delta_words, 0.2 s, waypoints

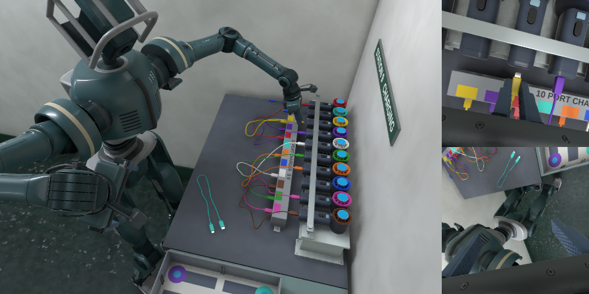R -210 542 420, 4 81 59, -30 57 -76, 110. L 328 888 1083, 34 94 -9, -24 0 -97, 12. Base. Camera 1012, -1 69 72, 100 1 0

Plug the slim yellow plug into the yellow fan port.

L right 0 close 12 B500500500
